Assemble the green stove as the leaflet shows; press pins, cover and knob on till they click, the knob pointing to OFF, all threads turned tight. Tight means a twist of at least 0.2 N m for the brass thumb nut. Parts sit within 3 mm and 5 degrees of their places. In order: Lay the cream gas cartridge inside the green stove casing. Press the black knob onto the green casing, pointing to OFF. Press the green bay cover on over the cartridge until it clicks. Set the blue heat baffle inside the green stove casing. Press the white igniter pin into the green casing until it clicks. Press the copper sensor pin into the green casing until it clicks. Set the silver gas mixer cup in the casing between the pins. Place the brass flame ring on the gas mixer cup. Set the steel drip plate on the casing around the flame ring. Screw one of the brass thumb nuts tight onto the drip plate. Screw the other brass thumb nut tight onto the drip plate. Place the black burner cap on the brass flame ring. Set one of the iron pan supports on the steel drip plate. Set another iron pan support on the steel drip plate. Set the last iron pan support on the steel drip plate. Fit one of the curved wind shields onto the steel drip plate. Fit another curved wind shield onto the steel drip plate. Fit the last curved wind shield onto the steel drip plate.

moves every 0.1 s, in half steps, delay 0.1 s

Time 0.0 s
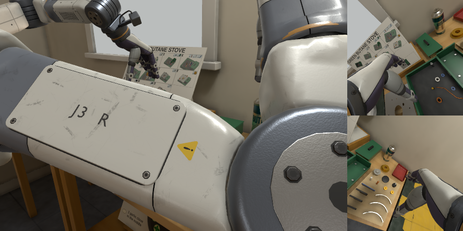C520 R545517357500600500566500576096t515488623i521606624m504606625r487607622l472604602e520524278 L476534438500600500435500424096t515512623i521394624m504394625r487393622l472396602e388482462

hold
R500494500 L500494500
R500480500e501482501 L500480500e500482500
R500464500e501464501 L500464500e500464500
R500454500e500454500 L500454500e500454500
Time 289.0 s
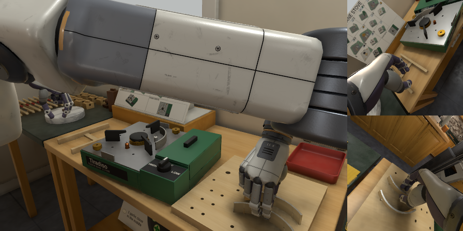C520 R546588351499600498434498425015t515532624i524562625m506562625r490540566l479539559e537513302 L400565446500600499406500465024t515472624i524433625m506433625r490460566l478461560e297499432

hold
hold
hold
Rt500504500i500495500m500495500
hold
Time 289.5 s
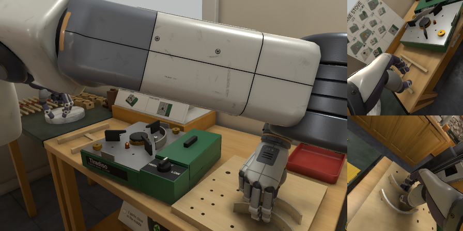C520 R546590351499600498434498425015t515532624i524562625m506562625r490540566l479539559e537514302 L400565446500600499406500465024t515472624i524433625m506433625r490460566l478461560e297499432

Ri500494500m500495500
Rt500503500i500494500m500495500
Rt500503500i500494500m500495500
Rt500503500i500494499m500495500
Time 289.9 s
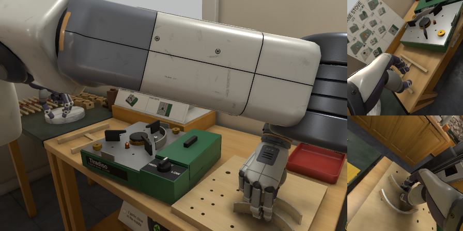C520 R546589351499600498434498425004t515536624i524555626m506556625r490540566l479539559e537514302 L400565446500600499406500465024t515472624i524433625m506433625r490460566l478461560e297499432

Rt500500499i499498499m500499500
Rt501506498i499496498m499498498r500500499l500500499
Rt501513496i498494498m499496497r500500497l501500497
Rt502516495i498492497m499494497
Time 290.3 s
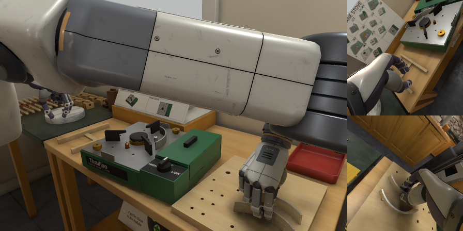C520 R546589351499600498434498425002t515536624i524553626m506554625r490540565l479539559e537514302 L400565446500600499406500465024t515472624i524433625m506433625r490460566l478461560e297499432

Rm500494497r500500497
Ri498491496m500493496r500500497l501500497
R500494500
R500470500t501514495m499493497r500500497
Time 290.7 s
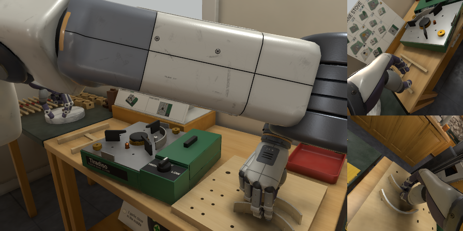C520 R546590351499600498434498425000t515538624i524553626m506553625r490540562l479539555e537514302 L400565446500600499406500465024t515472624i524433625m506433625r490460566l478461560e297499432

R500438500r500500497l500500498
R497404503500502500500
R489386506500510500500
R465396524500536500500r499501498l500501499
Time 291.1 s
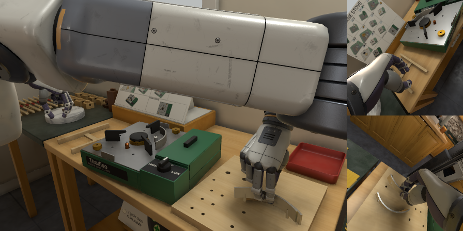C520 R546576351499600498433498426000t515538624i524553625m506554625r491540559l479539553e537510300 L400565446500600499406500465024t515472624i524433625m506433625r490460566l478461560e297499432

R438426543500564500500
R416460557501586501500
R406484564501596501500t502514495r500501499l500501499
R400498567500600503500
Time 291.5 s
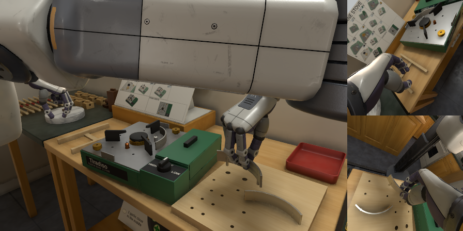C520 R533563359499600499408499461000t515538624i524553625m506554625r490540557l479540552e537505297 L400565446500600499406500465024t515472624i524433625m506433625r490460566l478461560e297499432

R399502569500602503500
R399502569501602501500r500502499l500501499
R403502567501600501500
R410502563503592500500
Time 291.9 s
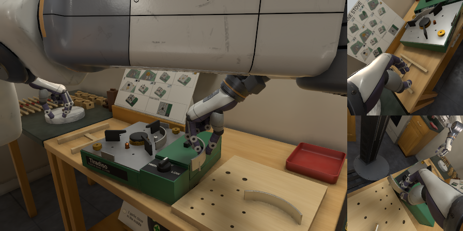C520 R512563374499600499407500535000t515538624i524553625m506554625r490542556l478542551e535497290 L400565446500600499406500465024t515472624i524433625m506433625r490460566l478461560e297499432

R417502556503584500500
R424500552503576500500
R431500547504568501500
R437500544504562501500
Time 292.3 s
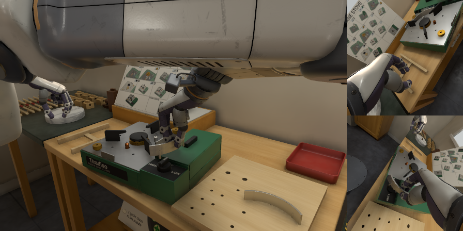C520 R498563383500600499433500574000t515538624i524553625m506554625r490543556l478542551e535496289 L400565446500600499406500465024t515472624i524433625m506433625r490460566l478461560e297499432

R440500544501560501500
R444500557501562501500e515576562
R451500573503566500500e512606588
R450498582503570500500e502618626
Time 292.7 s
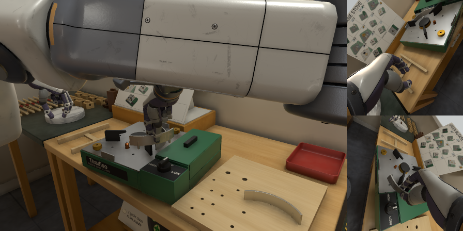C520 R486563394500600501473499596000t515538624i524553625m506554625r490543556l478542551e538511301 L400565446500600499406500465024t515472624i524433625m506433625r490460566l478461560e297499432

R431500584501580501500e489624671
R412500579500586500500e469604717
R399508552501588499500e437590727
R396520521500588497500e406590704
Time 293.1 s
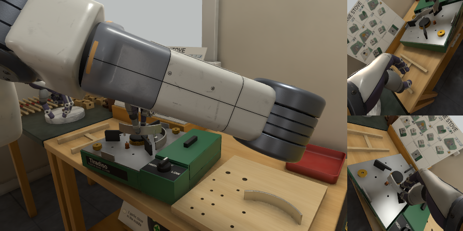C520 R470564408500600501527499596000t515538624i524553625m506554625r490543556l478542551e532532338 L401565446500600499406500465024t515472624i524433625m506433625r490460566l478461560e297499432

R424540501501568499500e411580628
R458556498499538499500
R487550499499514499500
hold
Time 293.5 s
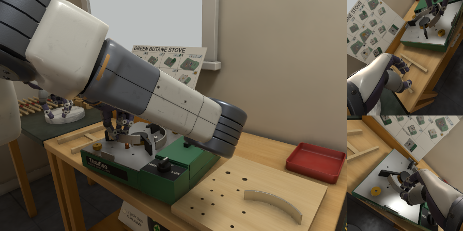C520 R459571409501600502556498583000t515538624i524553625m506554625r490543556l478542551e520543354 L400565446500600499406500465024t515472624i524433625m506433625r490460566l478461560e297499432

hold
R500500500
hold
R501502499500502500500
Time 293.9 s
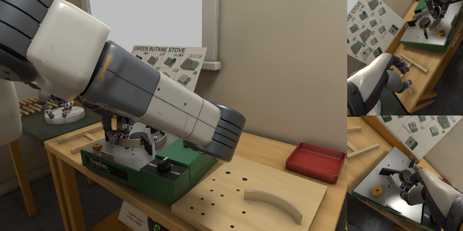C520 R459573409501600502556498583000t515538624i524553625m506554625r490543556l478542551e519545354 L400565446500600499406500465024t515472624i524433625m506433625r490460566l478461560e297499432

R500504497501504496500
R500504494503506494500
R499504496504506493500
R501506496503506494500
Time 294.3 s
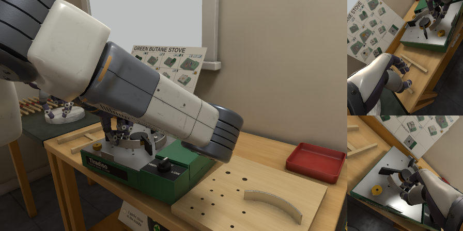C520 R459574408503600503558496581000t515538624i524553625m506554625r490543556l478542551e518545354 L400565446500600499406500465024t515472624i524433625m506433625r490460566l478461560e297499432

R500510497
R501512499
R500512500
R500510500
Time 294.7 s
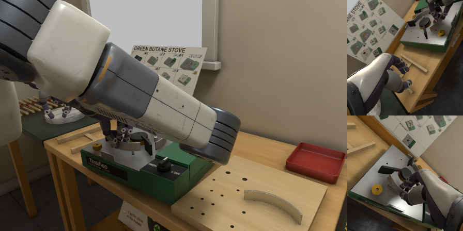C520 R460576408506600504560494580000t515538624i524553625m506554625r490543556l478542551e517547354 L400565446500600499406500465024t515472624i524433625m506433625r490460566l478461560e297499432

R500510500m500492496
R500510500
R500510500
R500508500
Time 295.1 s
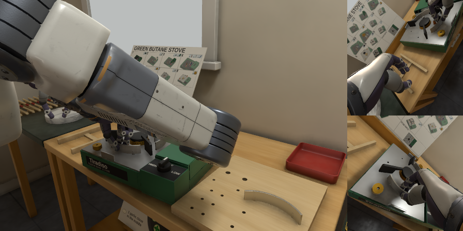C520 R460578408506600504560494580000t515538624i524552625m507554625r490543556l478542551e517547353 L400565446500600499406500465024t515472624i524433625m506433625r490460566l478461560e297499432

R500506500
hold
hold
R500500500
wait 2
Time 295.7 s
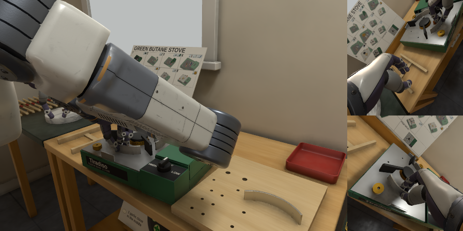C520 R460578408506600504560493580000t515538624i524552625m507554625r490543556l478542551e517547353 L400565446500600499406500465024t515472624i524433625m506433625r490460566l478461560e297499432

hold
R500500500
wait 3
Rt502512496i498494498m499494497
Rt501504499i499498499m500498499
Rt500499500i500501500m500501500
Rt500497500i500503500m500503500
Rt500495500i500505500m500505500
Rt500494500i500508500m500507500r500498503l500499501
Rt500497500i500506500m500505500r500498506l501498505
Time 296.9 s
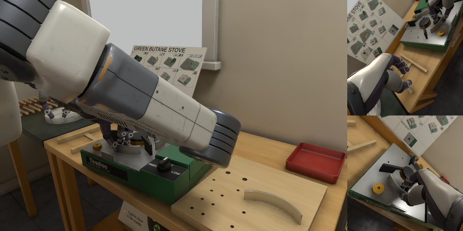C520 R460578408506600504560494580006t515535624i524556625m507557625r490543556l478542551e517548353 L400565446500600499406500465024t515472624i524433625m506433625r490460566l478461560e297499432

Rr500499505l500498504
R500498500t500501500r500499503l501499506
R500482500r500500502
R501462499r500500502l501500504e510472524
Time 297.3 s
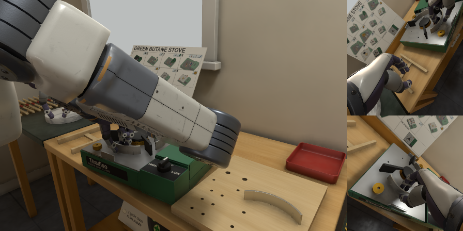C520 R460578408506600504560494580015t515532624i524561625m507562625r490541562l478539556e517547353 L400565446500600499406500465024t515472624i524433625m506433625r490460566l478461560e297499432

R515442493r500500502l500500502e531434531
R535434484r500500502e552408518
R572450487499502501500r500500502e570412463
R606478489r500500502e576426403
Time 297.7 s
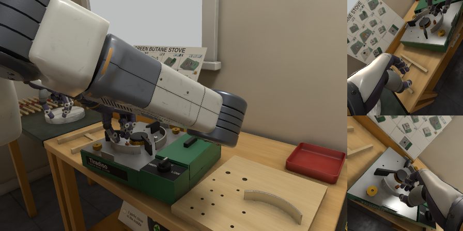C520 R463568407506600504560493580014t515532624i524561625m507562625r490541564l478539559e522537357 L400565446500600499406500465024t515472624i524433625m506433625r490460566l478461560e297499432

R633496485499504501500e575430358
R644500471499504501500
R647498451499504501500
R642498435
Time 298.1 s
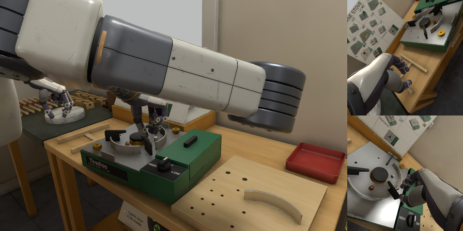C520 R486566403505600503562495579014t515532624i524562625m507562625r490541566l478539559e536522334 L400565446500600499406500465024t515472624i524433625m506433625r490460566l478461560e297499432

R632498417501504501500
R619500404500504503500 L499500499
R602500399499504501500
R593500400499504501500
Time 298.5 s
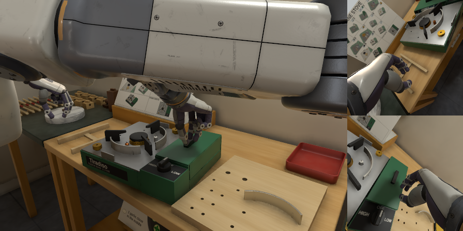C520 R515566386503600502563497577014t515532624i524562625m507562625r490541566l478539559e535498290 L400565446500600499406500465024t515472624i524433625m506433625r490460566l478461560e297499432

R597500413e441412394
R611500424499504501500e444434420
R621498434
R620504438499504501500
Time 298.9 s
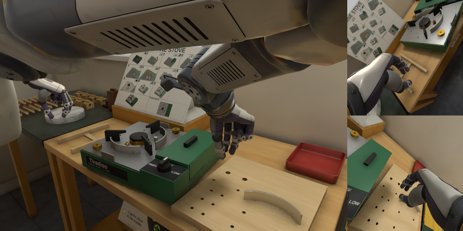C520 R532566371502600501565498576014t515532624i524562625m507562625r490541566l478539559e527486276 L400565446500600499406500465024t515472624i524433625m506433625r490460566l478461560e297499432

R606524447
R582550460
R548566477500502500500
R520568491
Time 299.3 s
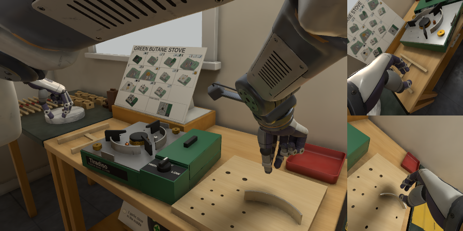C520 R553570361501600501566498575014t515532624i524562625m507562625r490541566l478539559e523481271 L400565446500600499406500465024t515472624i524433625m506433625r490460566l478461560e297499432

R503544500
R499520501500500500500
hold
hold
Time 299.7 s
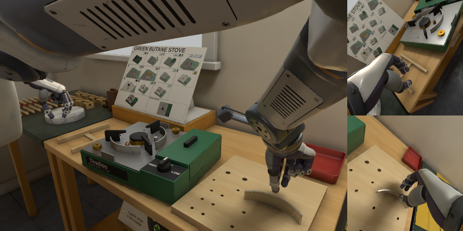C520 R555579360501600501567499574014t515532624i524562625m507562625r490541566l478539559e526484274 L400565446500600499406500465024t515472624i524433625m506433625r490460566l478461560e297499432

hold
R499522501t500499500i500501500m500501500
R499542504
R499552504
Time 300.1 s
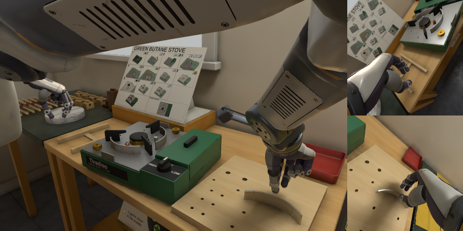C520 R555580360501600501567499574014t515532624i524562625m507562625r490541566l478539559e526485274 L400565446500600499406500465024t515472624i524433625m506433625r490460566l478461560e297499432

R500544503
R500528500
hold
hold
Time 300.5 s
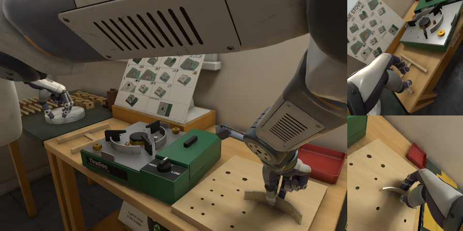C520 R555589361501600501567499574016t515531624i524562625m507563625r490541566l478539559e529489278 L400565446500600499406500465024t515472624i524433625m506433625r490460566l478461560e297499432

hold
Rt500504500i500495500m500495500
hold
Ri500494500m500495500
Rt500503500i499494500m500495500
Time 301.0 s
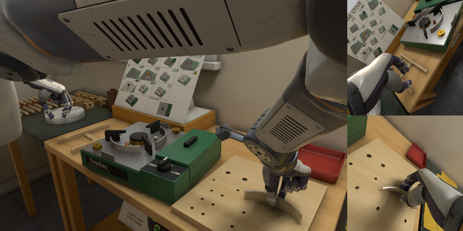C520 R555589360501600501567499574010t515534624i524559626m507559625r490541566l478539559e529489278 L400565446500600499406500465024t515472624i524433625m506433625r490460566l478461560e297499432

Rt500503500i499494500m500495500
Rt500503501i500494500m500495500
R500502500t500504500i500498499m500495499
Rt500501500i500498499m500498499
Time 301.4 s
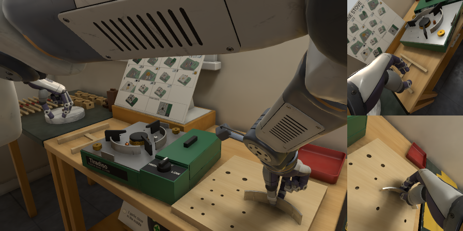C520 R555589361501600501567499574002t515537625i524553626m507554626r490541566l478539559e529489278 L400565446500600499406500465024t515472624i524433625m506433625r490460566l478461560e297499432

R499502499t501506498i499495498m499497498
Rt501511496i498492498m499494497r500500497l501500498
Rt502515494i497490496m499492496
Rl501500497
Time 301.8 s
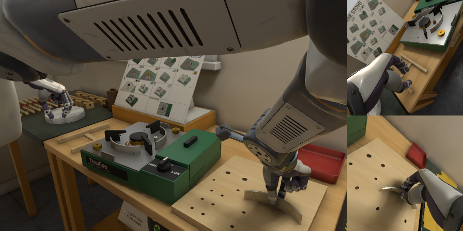C520 R555589361501600501567499574000t515538624i524553626m506553625r490541565l479539559e529489278 L400565446500600499406500465024t515472624i524433625m506433625r490460566l478461560e297499432

Rt502515494i497490496m499492496r500500497
Rl500500498
R499484499r500500497l500500498
R499454499r500500497l500500498
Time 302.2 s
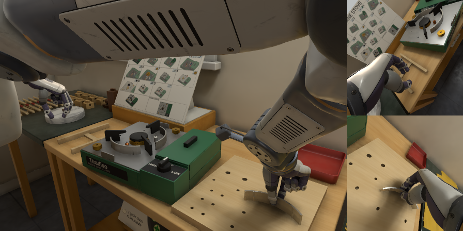C520 R555589361501600501567499574000t515539624i524552626m506553625r490540561l479539556e529489278 L400565446500600499406500465024t515472624i524433625m506433625r490460566l478461560e297499432

R500418500
R497390503r500501497l500501498
R478390520500492500500e471460469
R448408547500480500500
